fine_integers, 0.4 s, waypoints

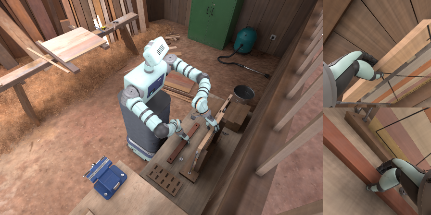R 447 -68 15, 0 0 -100, 100 2 0, 34, tips 15 15 106, 18 62 106, 3 61 107. L 602 -80 350, 9 -1 -100, -99 -5 -9, 17, tips 12 -32 104, 18 -62 105, 3 -63 105. Base. Camera 710 -736 1286, -38 51 -77, 80 60 0
44721,-6769,1483,-22002,-22416,46,3424,1468,1484,10612,1772,6191,10611,314,6144,10731,60167,-8001,34952,-22329,21259,-1125,1737,1194,-3247,10444,1796,-6211,10496,317,-6279,10495,0,0,0

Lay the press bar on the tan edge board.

44709,-6784,1375,-22015,-22401,34,1930,1562,4051,10052,1796,5136,10406,358,4982,10415,60223,-7985,34690,-22357,21219,-1130,226,1239,-4650,9901,1777,-5515,10366,343,-5585,10293,-1,1,1
